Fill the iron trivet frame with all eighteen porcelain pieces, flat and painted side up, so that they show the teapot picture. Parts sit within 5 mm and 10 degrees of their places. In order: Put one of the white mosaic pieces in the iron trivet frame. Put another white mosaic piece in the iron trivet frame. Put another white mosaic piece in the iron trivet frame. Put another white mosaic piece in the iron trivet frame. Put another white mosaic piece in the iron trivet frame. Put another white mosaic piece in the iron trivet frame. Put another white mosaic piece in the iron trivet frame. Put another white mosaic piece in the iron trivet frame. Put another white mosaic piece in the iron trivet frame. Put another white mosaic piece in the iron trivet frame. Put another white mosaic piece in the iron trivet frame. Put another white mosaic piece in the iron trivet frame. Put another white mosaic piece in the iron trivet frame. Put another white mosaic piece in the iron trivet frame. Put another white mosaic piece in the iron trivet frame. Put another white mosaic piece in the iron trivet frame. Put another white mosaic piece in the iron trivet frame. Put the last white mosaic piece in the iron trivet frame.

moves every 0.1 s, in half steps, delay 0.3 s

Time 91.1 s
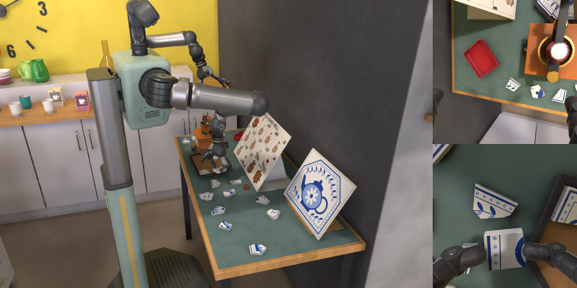C526 R499706614498600499447499585034t500473630i523604628m500525630r477602629e536605555 L496641720535593491408532480126t500576645i523397629m500426647r477397629e398575738

R489516524502514501500
R496510505
R498502499
hold
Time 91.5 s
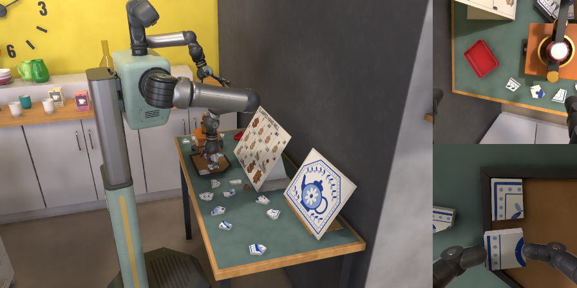C526 R493710628498600499467500594034t500473630i523604628m500525630r477602629e530608573 L496641720535593491408532480126t500576645i523397629m500426647r477397629e399575738

hold
hold
hold
R502498494
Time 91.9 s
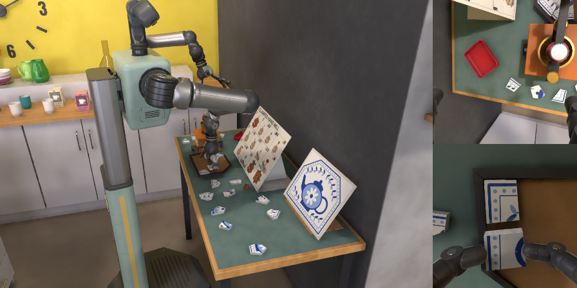C526 R493712629498600500469500595034t500473630i523604628m500525630r477602629e530609574 L496641720535593491408532480126t500576645i523397629m500426647r477397629e399575738

hold
hold
hold
R497502497
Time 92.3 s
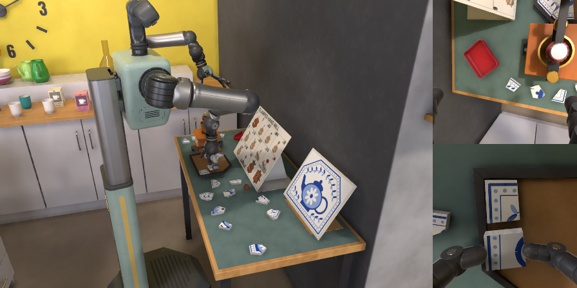C526 R493712629498600500469500595034t500473630i523604628m500525630r477602629e530609573 L496641720535593491408532480126t500576645i523397629m500426647r477397629e398575738

R497508497
R496512499501500498500
R498512499
R499508498
R499506498
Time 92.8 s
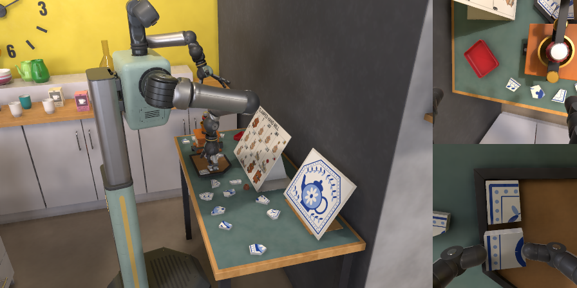C526 R493713629498600500469500595034t500473630i523604628m500525630r477602629e530610573 L496641720535593491408532480126t500576645i523397629m500426647r477397629e398575738

R498504499
R498502501
R498504499
R499506498
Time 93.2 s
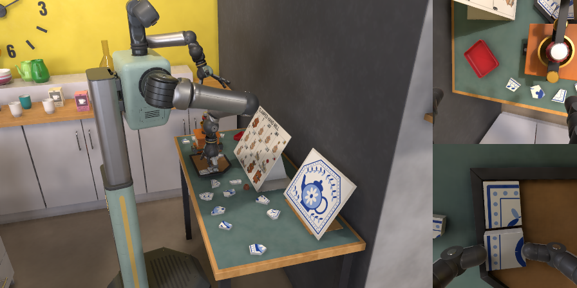C526 R493715629499600500469500595034t500473630i523604628m500525630r477602629e529611574 L496641720535593491408532480126t500576645i523397629m500426647r477397629e398575738

R497504495
R497502495
R497502495
hold
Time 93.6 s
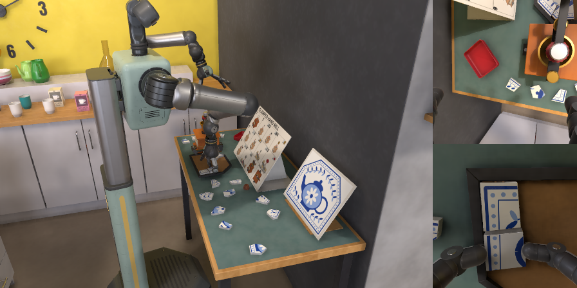C526 R493716629499600500469500595034t500473630i523604628m500525630r477602629e528612574 L496641720535593491408532480126t500576645i523397629m500426647r477397629e398575738

hold
hold
Rt500509496m500486494r500501500
Rt500499500m500499500r500499500
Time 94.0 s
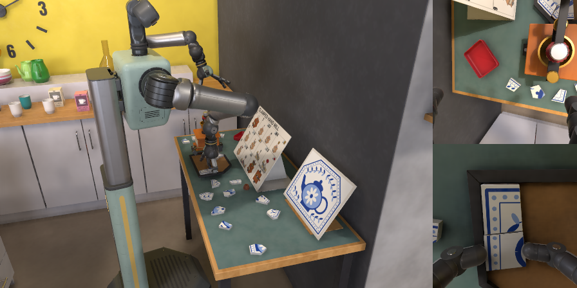C526 R492717629499600500469500595034t500473630i523604628m500525630r477602629e528612574 L496641720535593491408532480126t500576645i523397629m500426647r477397629e398575738

Rm500501500r500499501
Rt500499500r500499500
Rt500498500m500502500
Rt500497500m500503500
Ri500499501r500501500
Rr500500501
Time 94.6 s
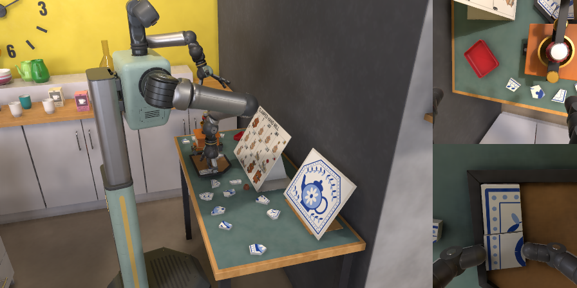C526 R492717629499600500469500595035t500472630i523604628m500525631r477601630e528612574 L496641720535593491408532480126t500576645i523397629m500426647r477397629e398575738

Rt500499499r500500501
Rr500501500
hold
hold
R500488492500502500500t500498500m500503500
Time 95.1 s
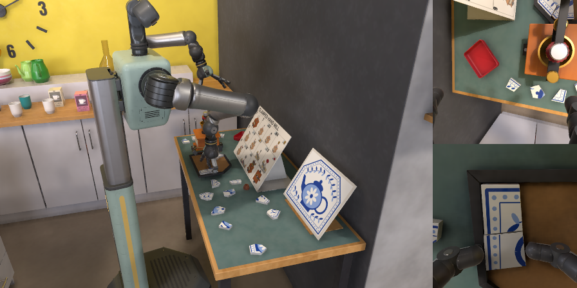C526 R492717629499600500469500595040t500470629i523603629m500528631r477602630e528612574 L496641720535593491408532480126t500576645i523397629m500426647r477397629e398575738

R504478480
R512470458500504500500
R520468431500506500500
R526470403500510500500e532470411
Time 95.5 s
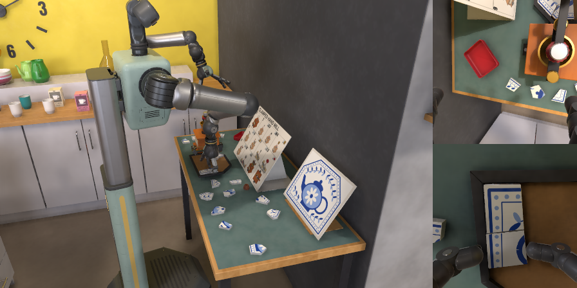C526 R493715628499600500470500595042t500469629i523603629m500529631r477602630e529612573 L496641720535593491408532480126t500576645i523397629m500426647r477397629e398575738

R531472386500512500500
R532478380500512500500
R533482378500512500500
R534484376500512500500e496474362
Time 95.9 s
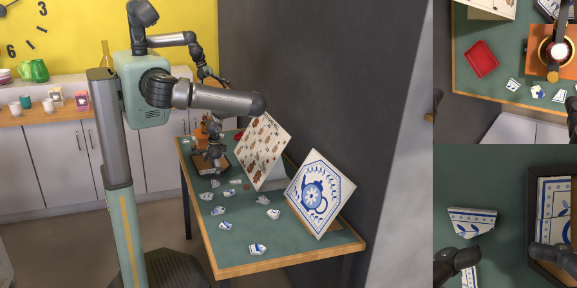C526 R497709611499600500475500597045t500468629i523603629m500531631r477602630e534607560 L496641720535593491408532480126t500576645i523397629m500426647r477397629e399575738

R533488378500512500500e484470362
R533490378500512500500e468472360
R532492376500512500500e452472355
R533496378500512500500
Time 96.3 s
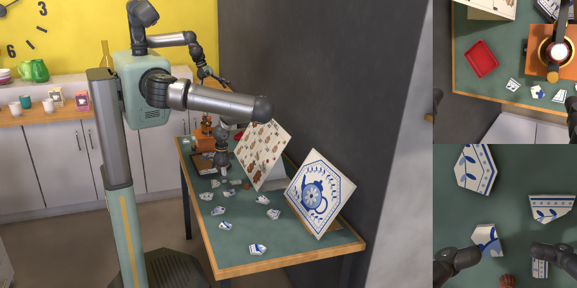C526 R505705585499600501484499599045t500468629i523603629m500531631r477602630e537601530 L496641720535593491408532480126t500576645i523397629m500426647r477397629e398575738

R534498376500512500500
R534500376501512498500
R534502376501512498500
R534506376500514500500
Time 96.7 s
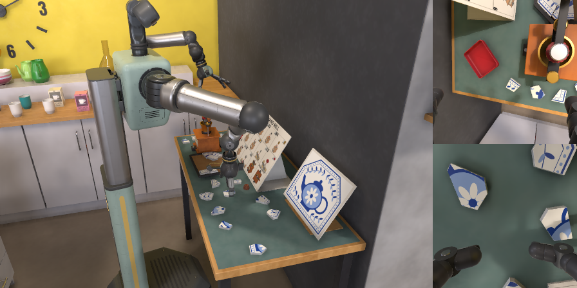C526 R513704559499600501493499600045t500468629i523603629m500531631r477602630e526595499 L496641720535593491408532480126t500576645i523397629m500426647r477397629e398575738

R535508377498514499500
R532510380498512499500
R532512380500512500500
R532514380500512500500
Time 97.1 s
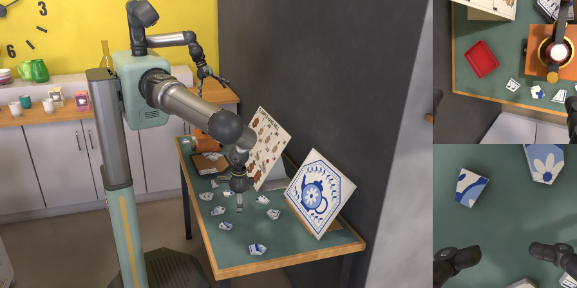C526 R520705532500600502503498600045t500468629i523603629m500531631r477602630e505592473 L496640719535593491408533480126t500576645i523397629m500426647r477397629e398575738

R532516380500512500500
R529518398501510498500
R522520415501510498500
R514520446
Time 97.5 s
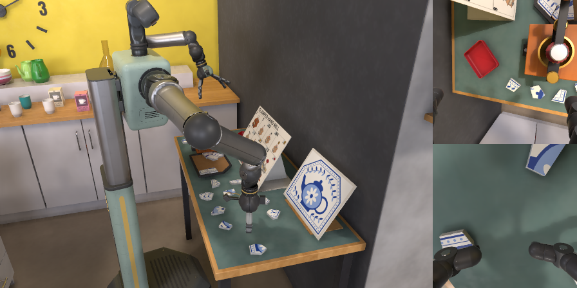C526 R528708505500600502512498599045t500468629i523603629m500531631r477602630e488590463 L496640720535593491408532480126t500576645i523397629m500426647r477397629e399575738

R508516473
R501510488498502499500
hold
hold
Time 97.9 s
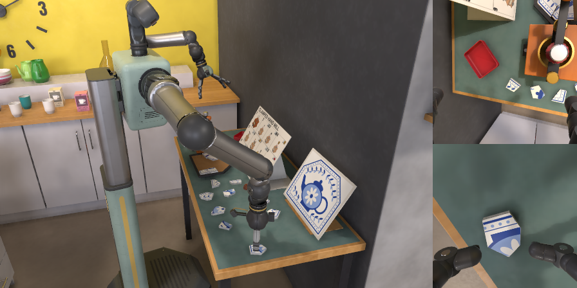C526 R532712489500600503517497598045t500468629i523603629m500531631r477602630e484590461 L496640719535593491408532480126t500576645i523397629m500426647r477397629e399575738

hold
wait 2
R499498504
R496498505
hold
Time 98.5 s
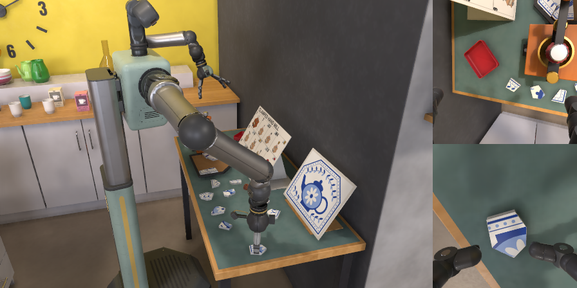C526 R533713488500600502518498598045t500468629i523603629m500531631r477602630e485590462 L496640719535593491408532480126t500576645i523397629m500426647r477397629e399575738

hold
hold
R504512501
R508526502
R507528504
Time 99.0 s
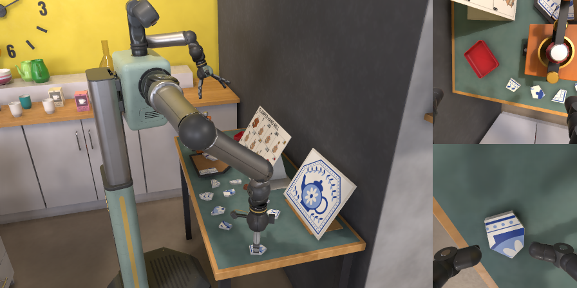C526 R532713489500600502518498598045t500468629i523603629m500531631r477602630e485590462 L496640719535593491408532480126t500576645i523397629m500426647r477397629e399575738

R501524502
R498514499
R498502499502498499500
hold
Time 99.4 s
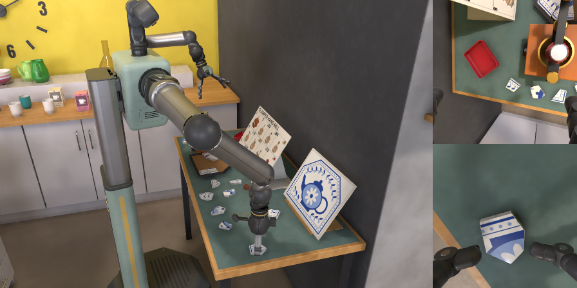C526 R534718490500600502518498598045t500468629i523603629m500531631r477602630e489591464 L496640719535593491408532480126t500576645i523397629m500426647r477397629e399575738

R498498499500500500500
hold
hold
R498500499t500504500m500498500
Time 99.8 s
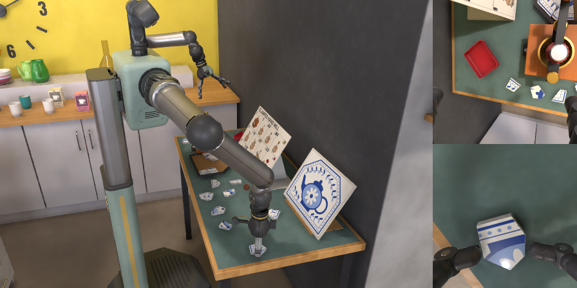C526 R534719490501600503517497598045t500468629i523603629m500531631r477602630e490592464 L496640719535593491408532480126t500576645i523397629m500426647r477397629e399575738

R498502499t500507500m500495500
Rm500491500
Rm500495500
Rt500502499i500499501m500495498
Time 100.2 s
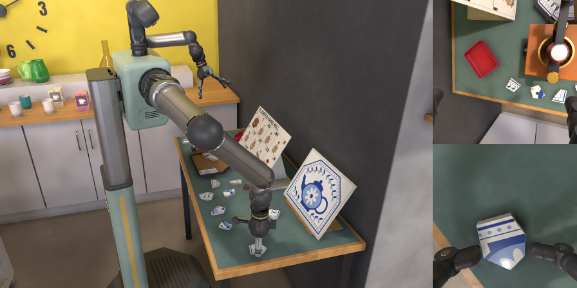C526 R534720490500600502517498598044t500469629i523603629m500530631r477602630e490592464 L496641720535593491408532480126t500576645i523397629m500426647r477397629e399575738

Rt500503498i500497502m500493497r500498501
Rt500504498i500496503m500492497r500497502
Rt500505498i500496503r500497502
R498496499t500506498i500495504m500491497
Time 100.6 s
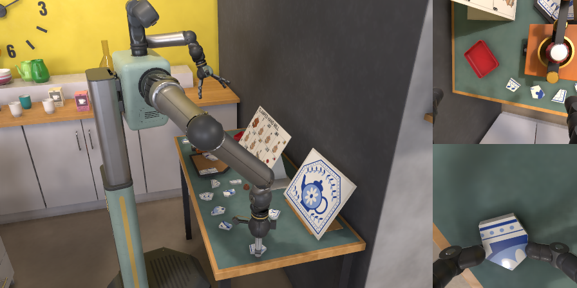C526 R534720490500600502517498598038t500472629i523603629m500527631r477602630e490592464 L496640720535593491408532480126t500576645i523397629m500426647r477397629e399575738

R498492499i500495504m500490496r500501499
R498486499t500507497i500495504m500489496
R498484501t500508497i500495503m500488496
R499488502i500496503m500487495r500503498
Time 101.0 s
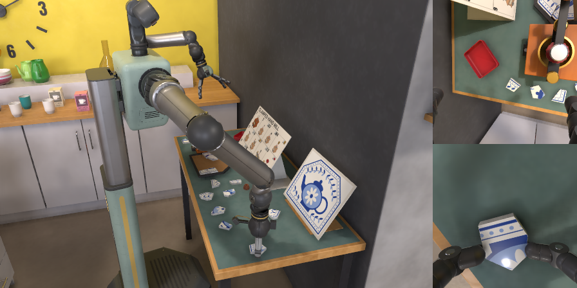C526 R534720490500600502517498598037t500472629i523597634m500527631r477594636e490592464 L496641719535593491408532480126t500576645i523397629m500426647r477397629e399575738

Rt500509496i500497502m500486494r500502498
hold
R498498499t500510495i500498502m500485493r500501499
Rt500511495i500506495m500484493r500506496
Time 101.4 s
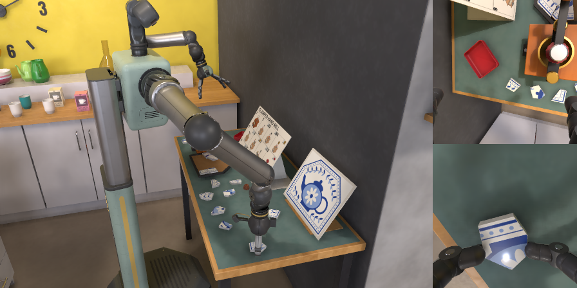C526 R534717490500600502517498598037t500472629i523592638m500527631r477594637e489591464 L496640719535593491408532480126t500576645i523397629m500426647r477397629e399575738

Ri500512490r500506496
Ri500511491
Ri500508493r500505495
Ri500504497r500505495
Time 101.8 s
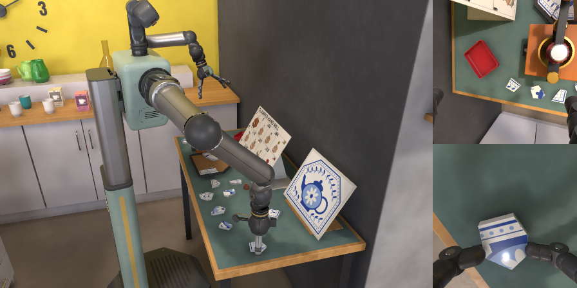C526 R534717490500600502517498598037t500472629i523593637m500527631r477594636e488591463 L496640719535593491408532480126t500576645i523397629m500426647r477397629e399575738

hold
hold
hold
hold
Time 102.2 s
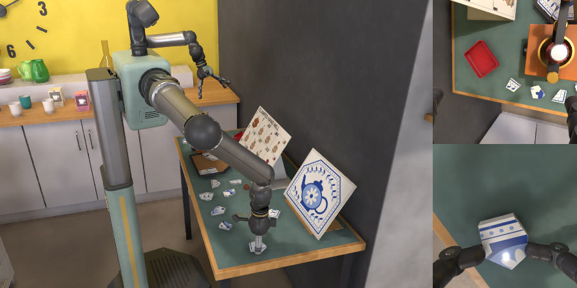C526 R534717490500600502517498598037t500472629i523604628m500527631r477597634e488591463 L496640719535593491408532480126t500576645i523397629m500426647r477397629e399575738

hold
R496488507
R493478519
R483470543501498498500
R473468571
R463468598498496499500
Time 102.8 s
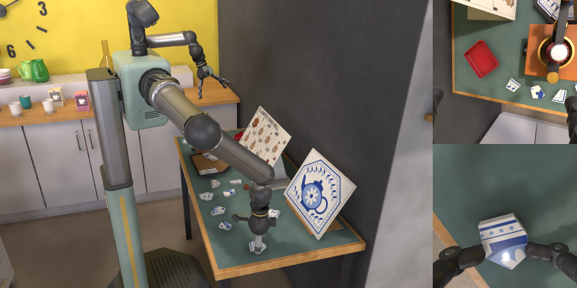C526 R534716490500600502517498598037t500472629i523604628m500527631r477597634e488591463 L496640719535593491408532480126t500576645i523397629m500426647r477397629e399575738

R459472613498494499500
R457476621500494500500
R457480621500494500500
R456482623500494500500e581514551
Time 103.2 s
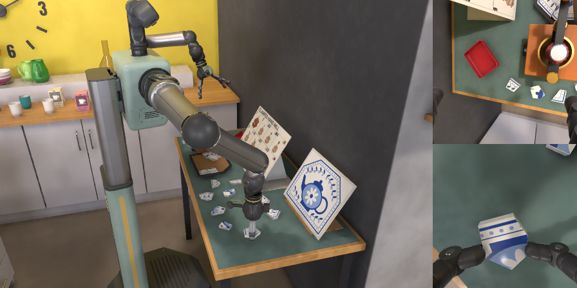C526 R530711502501600502516497599037t500472629i523604628m500527631r477597634e488590463 L496640719535593491408532480126t500576645i523397629m500426647r477397629e399575738

R455484618500496500500e590514563
R457486621501496498500e598518585
R455490620500494500500e600524600
R456492623502494501500e596526621
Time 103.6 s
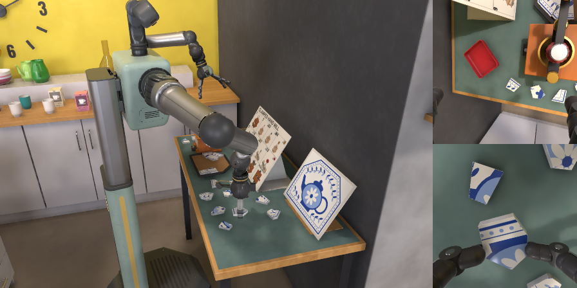C526 R520706531501600502511498599037t500472629i523604628m500527631r477597634e501593471 L496640720535593491408532480126t500576645i523397629m500426647r477397629e399575738

R456494623502494501500e587528640
R457494621500494500500e576528649
R454496622500496500500e560528661
R454498622501496498500e542526664
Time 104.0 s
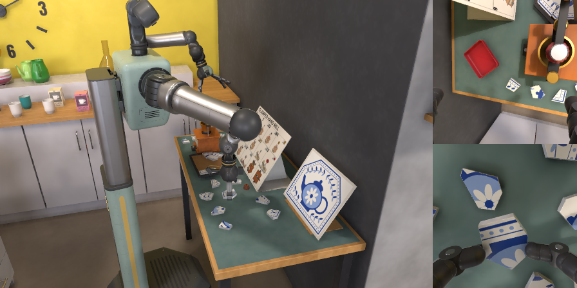C526 R512704555502600502508498600037t500472629i523604628m500527631r477597634e522598492 L496641720535593491408532480126t500576645i523397629m500426647r477397629e399575738

R454500624501494498500e528512670
R457502621500494500500e511498665
R457502621502494501500e491494660
R454504622502496501500e481484653
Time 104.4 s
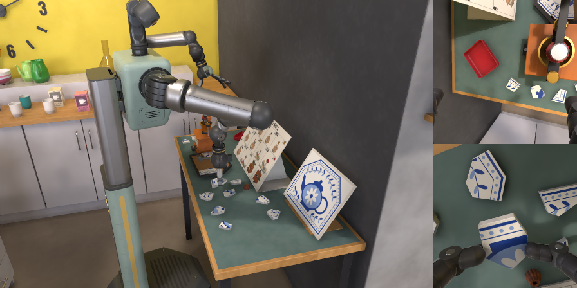C526 R501703585502600502504498600037t500472629i523604628m500527631r477597634e535604527 L496641720535593491408532480126t500576645i523397629m500426647r477397629e398575738

R457506621502496499500e468490641
R457508621501494498500
R457512614500494500500
R459516605502496501500
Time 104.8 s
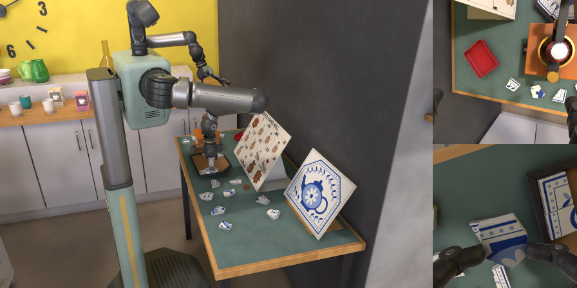C526 R492704612502600502500498600037t500472629i523604628m500527631r477597634e535603562 L496641720535593491408532480126t500576645i523397629m500426647r477397629e398575738

R470518583502496499500
R480518555
R488516526
R496510507
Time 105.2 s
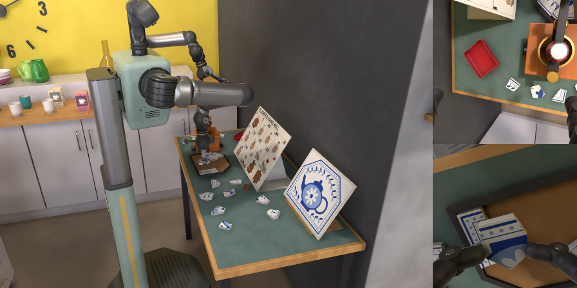C526 R483708638502600501496499600037t500472629i523604628m500527631r477597634e524606586 L496641720535593491408532480126t500576645i523397629m500426647r477397629e399575738

R500502500
hold
hold
hold
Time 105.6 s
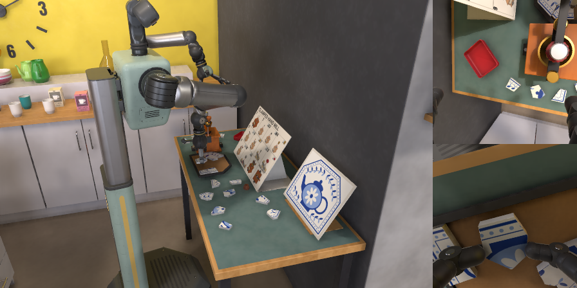C526 R480711646503600502495498600037t500472629i523604628m500527631r477597634e519609593 L496641720535593491408532480126t500576645i523397629m500426647r477397629e399575738

hold
R499498496
R500498494
hold
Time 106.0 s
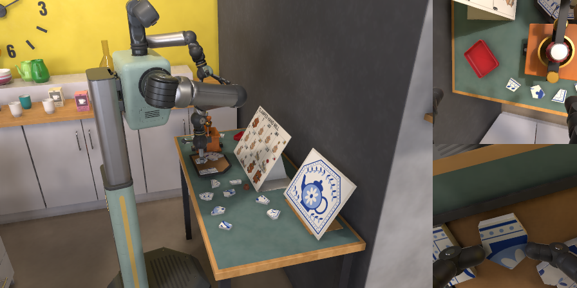C526 R480711646503600502495498600037t500472629i523604628m500527631r477597634e519609593 L496641720535593491408532480126t500576645i523397629m500426647r477397629e399575738

hold
hold
R499502498
R499506498502500499500e500498500
R499510498504500499500
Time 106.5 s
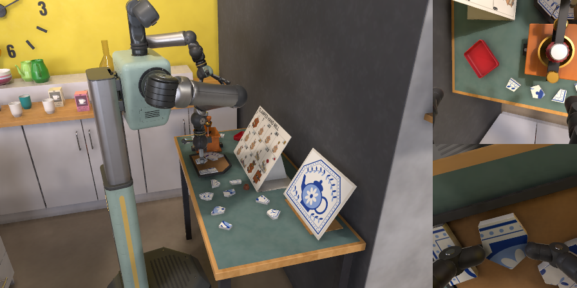C526 R480711645503600502495498600037t500472629i523604628m500527631r477597634e519609592 L496641720535593491408532480126t500576645i523397629m500426647r477397629e399575738

R499512498
R499514498
R499512498
R499510498
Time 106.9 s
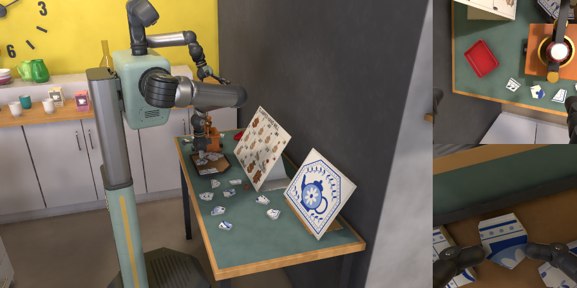C526 R480713646504600504495496600037t500472629i523604628m500527631r477597634e519609592 L496641720535593491408532480126t500576645i523397629m500426647r477397629e399575738

R499508498
R497504497
hold
hold
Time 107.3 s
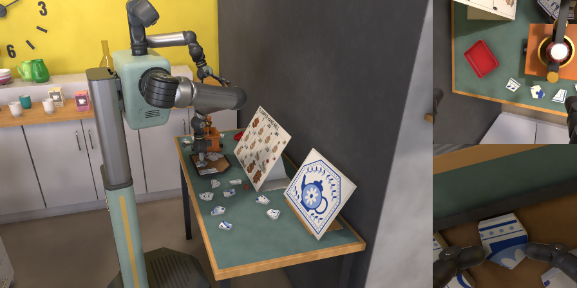C526 R480716646503600504495496600037t500472629i523604628m500527631r477597634e519611592 L496641720535593491408532480126t500576645i523397629m500426647r477397629e399575738

hold
Rt500506498m500492497r500503498
Rt500501500m500499500r500501500
Rt500499500m500501500
Rr500499501
Rt500498500m500502500
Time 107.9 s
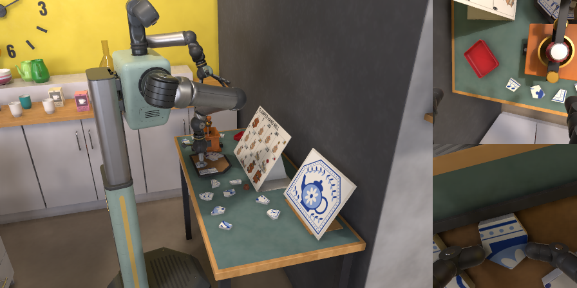C526 R480717645503600504495496600037t500472629i523604628m500527631r477597634e518611592 L496641720535593491408532480126t500576645i523397629m500426647r477397629e399575738

Rt500498500r500502498
Ri500499501r500504496
Rr500505496
Rr500504497
hold
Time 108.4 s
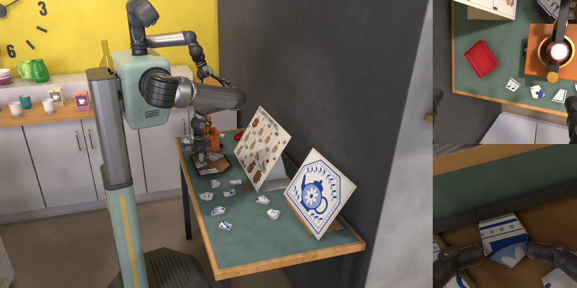C526 R480716645503600504495496600040t500470629i523604628m500529631r477597634e518611592 L496641720535593491408532480126t500576645i523397629m500426647r477397629e399575738

Rr500504496
hold
hold
R502488492500498500500t500497500m500503500
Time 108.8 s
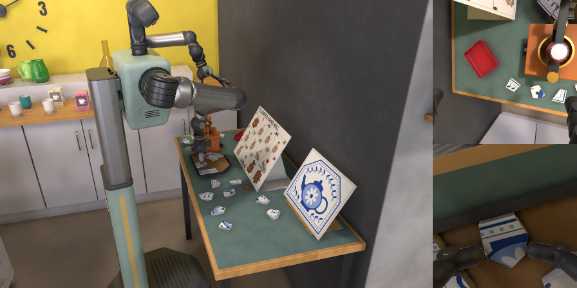C526 R480716645503600504495496600041t500470629i523603629m500529631r477600632e518611592 L496641720535593491408532480126t500576645i523397629m500426647r477397629e399575738

R509478484500496500500t500495501m500504501
R523470463499490502500t500496501m500504501
R540468441499484502500
R557468419499478502500e555454426
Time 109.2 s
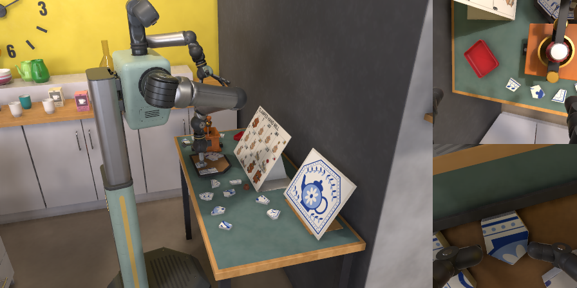C526 R480716645503600504494496600042t500469629i523603629m500529631r477602629e519611592 L496641720535593491408532480126t500576645i523397629m500426647r477397629e399575738

R567470405499474502500
R569476399498472501500
R569480397498470501500
R572484396498470499500
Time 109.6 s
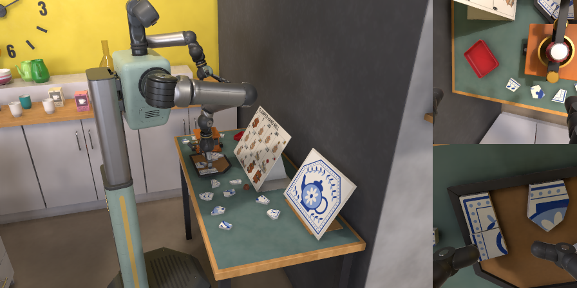C526 R490708631502600504481496598049t500466630i523603629m500533632r477603629e528604580 L496641720535593491408532480126t500576645i523397629m500426647r477397629e399575738

R573488398500472500500e521462383
R572492396499472502500e511462382
R572494396499470502500e500466385
R571496398498470501500e492482383
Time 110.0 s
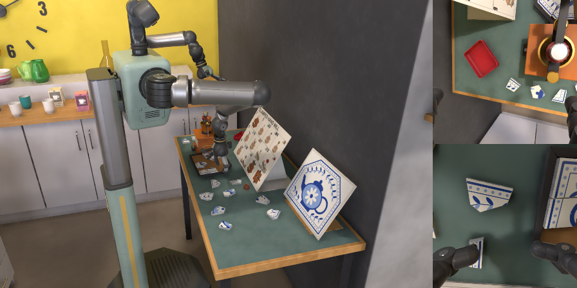C526 R506704609501600504459497591049t500466630i523603629m500533632r477603629e537595556 L496641720535593491408532480126t500576645i523397629m500426647r477397629e398575738

R574500396499470502500e479500379
R574504394499470502500e472504382
R573504398500470500500e466504394
R572510396500470500500e462510408
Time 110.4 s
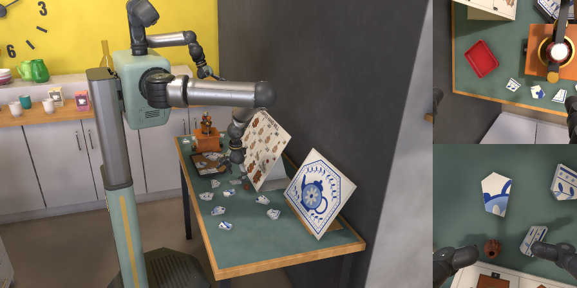C526 R522704587499600503440497580049t500466630i523603629m500533632r477603629e538589530 L496641720535593491408532480126t500576645i523397629m500426647r477397629e398575738

R572514396500470500500e462514422
R568518401500472500500
R570520402500472500500
R560522415500474500500e481512472
